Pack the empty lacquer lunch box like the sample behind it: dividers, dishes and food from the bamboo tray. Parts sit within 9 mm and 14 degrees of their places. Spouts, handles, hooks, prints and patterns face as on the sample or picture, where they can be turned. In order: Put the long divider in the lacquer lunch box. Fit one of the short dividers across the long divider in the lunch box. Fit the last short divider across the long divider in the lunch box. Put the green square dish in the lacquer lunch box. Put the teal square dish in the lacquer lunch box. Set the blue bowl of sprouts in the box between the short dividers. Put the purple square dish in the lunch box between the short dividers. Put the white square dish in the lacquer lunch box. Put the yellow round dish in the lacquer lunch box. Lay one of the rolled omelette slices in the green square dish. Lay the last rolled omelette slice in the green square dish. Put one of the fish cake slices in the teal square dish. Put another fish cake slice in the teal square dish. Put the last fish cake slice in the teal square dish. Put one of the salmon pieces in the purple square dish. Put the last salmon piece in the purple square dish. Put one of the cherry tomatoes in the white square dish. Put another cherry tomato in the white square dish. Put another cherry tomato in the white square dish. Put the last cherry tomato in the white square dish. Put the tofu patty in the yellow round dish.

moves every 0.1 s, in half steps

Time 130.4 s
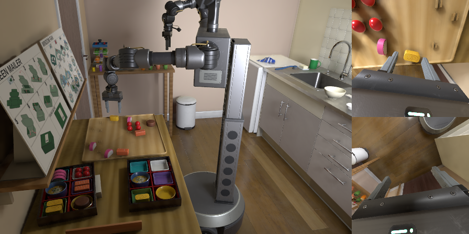C526 R487606768500600500489500401110e547521780 L409674621501600500401501512062e444582577

L490500523
hold
L500500498
hold
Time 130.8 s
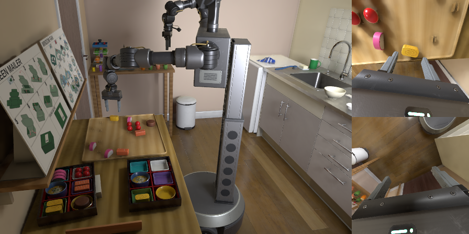C526 R487606768500600500489500401110e547521780 L408674624500600500401500512062e445582581

hold
hold
L502520500
L502540498
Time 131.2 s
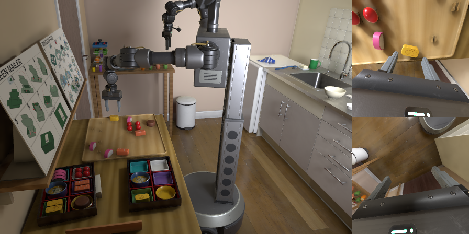C526 R487606768500600500489500401110e547521780 L408675624500600500401500512062e445583581

L502548498
L498538498
L500526500
L500514500
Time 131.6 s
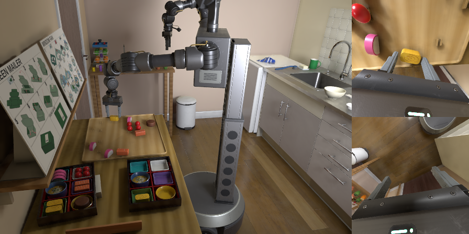C526 R487606768500600500489500401110e547521780 L408683624500600500401500512062e445588583

L500506502
hold
L500500500
L500500498500500500497
L500500500500500500496
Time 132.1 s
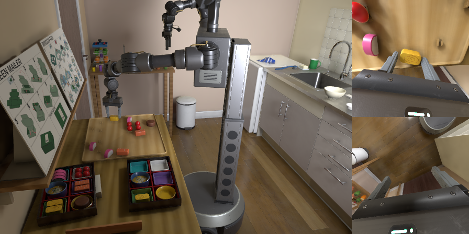C526 R487606768500600500489500401110e547521780 L408684624500600500401500512062e445589583

hold
hold
L500500498500500500497
hold
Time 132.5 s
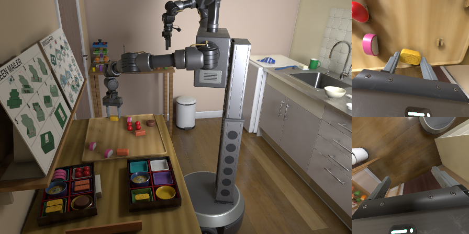C526 R487606768500600500489500401110e547521780 L408684624500600500401500512056e445589583

L500500500500500500497
hold
hold
L502500500500500500497
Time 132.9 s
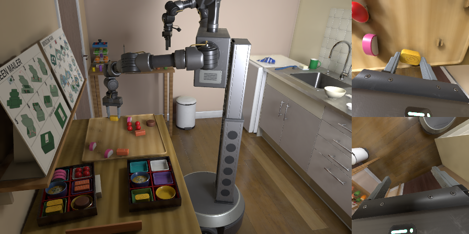C526 R487606768500600500489500401110e547521780 L408684624500600500401500512053e445589584

hold
L500500498500500500496
L500500498500500500509
L500500500500500500497
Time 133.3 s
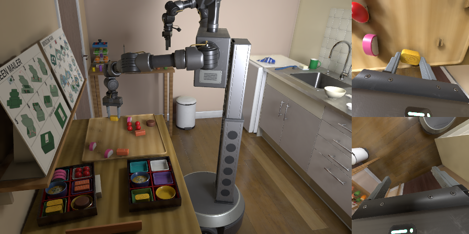C526 R487606768500600500489500401110e547521780 L408684624500600500401500512051e445589583

L500500500500500500496
L500500500502500500509
hold
L500500500500500500500
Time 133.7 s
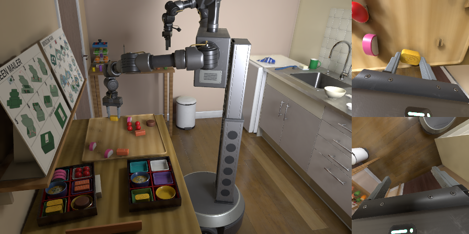C526 R487606768500600500489500401110e547521780 L408684624500600500401500512051e445589583

hold
hold
hold
hold
L502476498
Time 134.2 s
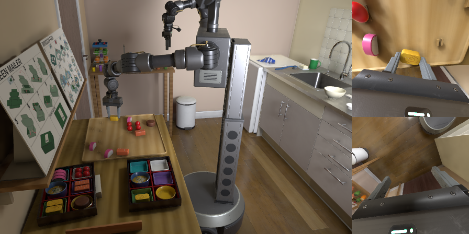C526 R487606768500600500489500401110e547521780 L408684624500600500401500512051e445589583

L503450490
L513432463
L525436432e498438412
L535452405500498500500e502440390
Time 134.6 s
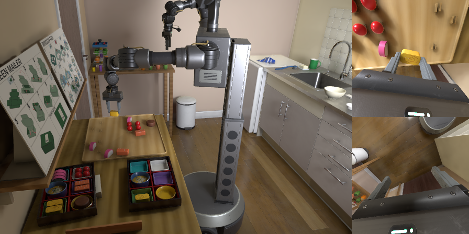C526 R487606768500600500489500401110e547521780 L411672615499600500401499512051e444581572

L540470391500496498500e512458383
L544488387500494498500e522482382
L542492387500494498500e528486382
L542496387500494500500e536490385
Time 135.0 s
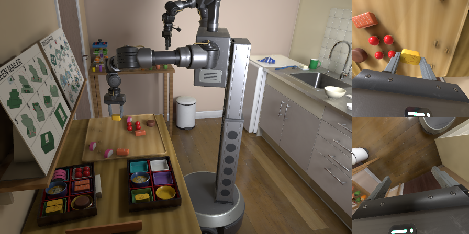C526 R487606768500600500489500401110e547521780 L419669592500600500400500508051e448574549

L542498389500492498500e541492393
L542498389500492498500
L542498387500494498500
L542498389500494500500
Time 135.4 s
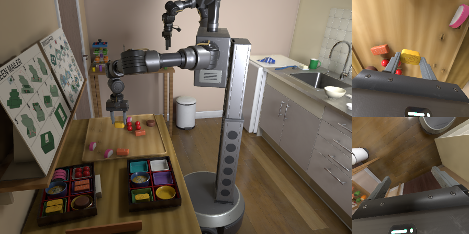C526 R487606768500600500489500401110e547521780 L427668570500600500400500504051e457573527

L542498389500494500500
L542498389500492500500
L542498391500494500500
L542498389498494500500e575494427
